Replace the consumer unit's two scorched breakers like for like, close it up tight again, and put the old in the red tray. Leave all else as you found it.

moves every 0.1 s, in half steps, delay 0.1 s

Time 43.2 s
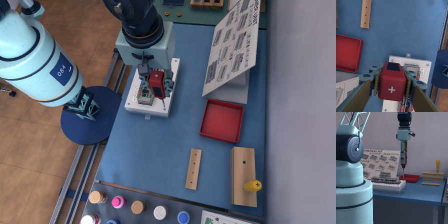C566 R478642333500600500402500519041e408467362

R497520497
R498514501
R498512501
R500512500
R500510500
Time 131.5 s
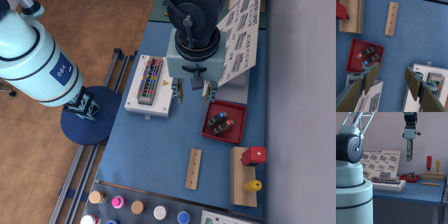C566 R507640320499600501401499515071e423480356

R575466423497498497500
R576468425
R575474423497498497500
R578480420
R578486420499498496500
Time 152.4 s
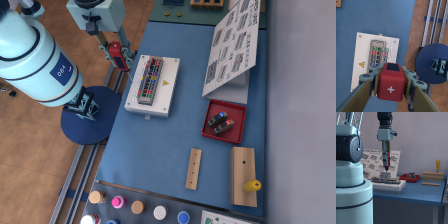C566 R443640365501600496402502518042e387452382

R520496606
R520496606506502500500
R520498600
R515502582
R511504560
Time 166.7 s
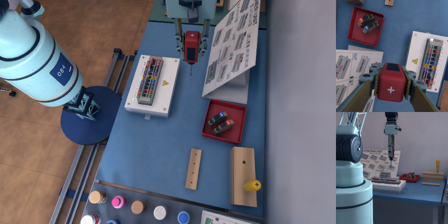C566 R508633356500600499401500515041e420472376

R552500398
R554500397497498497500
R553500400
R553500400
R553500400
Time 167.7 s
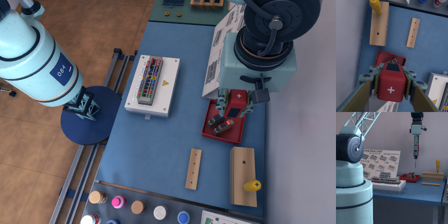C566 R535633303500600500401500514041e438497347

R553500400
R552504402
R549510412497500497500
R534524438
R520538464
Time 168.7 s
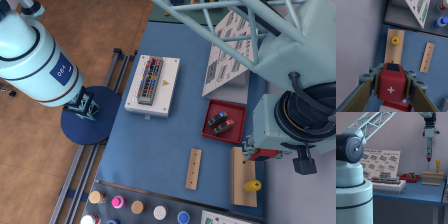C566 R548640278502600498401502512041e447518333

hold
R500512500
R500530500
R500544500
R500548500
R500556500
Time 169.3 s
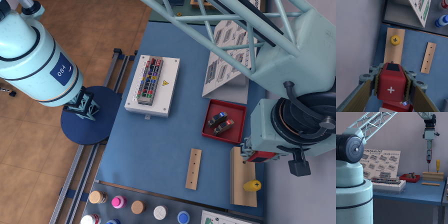C566 R548646278501600498401501512041e449521332

R500568500
R500558500
R500538500
R498516501
hold
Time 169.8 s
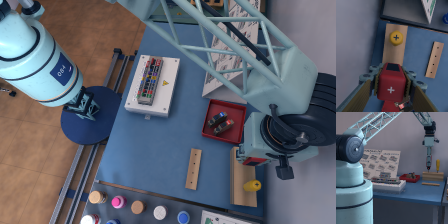C566 R548660278501600498401502512041e452527330

hold
R500500500
R500500500500500500539
hold
hold
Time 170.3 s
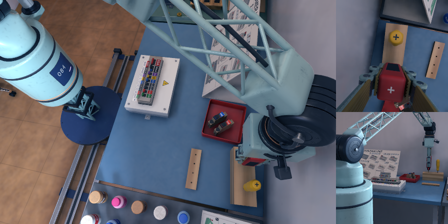C566 R548661278502600498401502512041e452527330

hold
hold
hold
R500496500
R500472500
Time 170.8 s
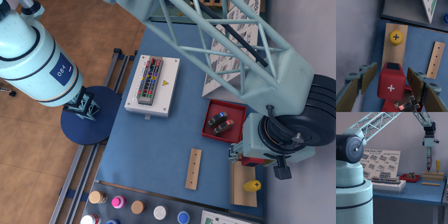C566 R548661278502600498401502512081e452527330

R500444500
R500414500
R499400503
R488398507
R474408515
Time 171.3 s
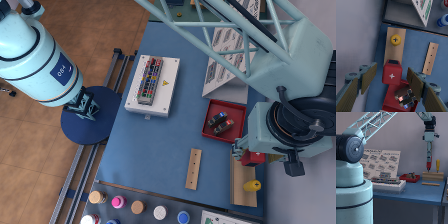C566 R548642279503600497401503512081e446516333

R446434527
R423456539
R409474546
R407480547
R407484549
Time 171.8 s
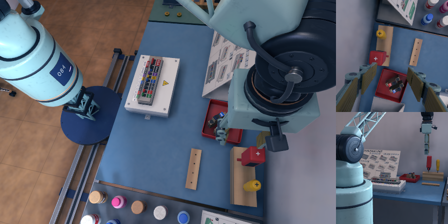C566 R531629288504600497401504512081e431493341

R410484546
R425486538502500506500
R444490528
R468496517
R484500508
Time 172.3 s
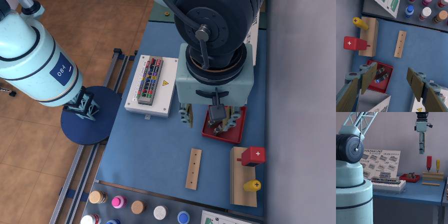C566 R513626297503600496401504512081e420481347

R494500502
hold
hold
hold
hold
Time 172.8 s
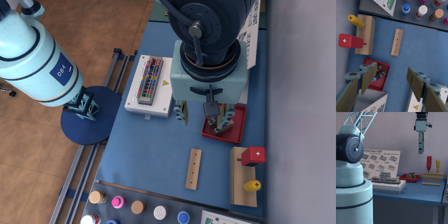C566 R510626298502600497401502512081e420480347

hold
hold
hold
hold
hold
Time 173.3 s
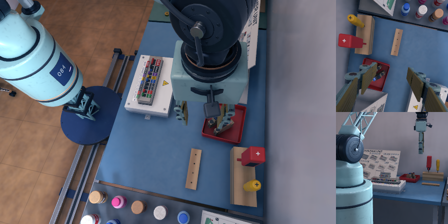C566 R510626298501600498401502512081e420480347

hold
hold
hold
hold
hold
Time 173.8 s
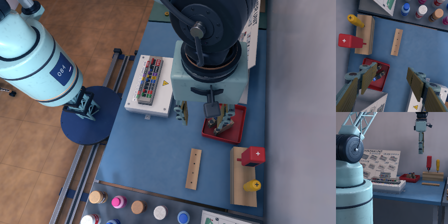C566 R510626298501600498401502512081e420480347

done
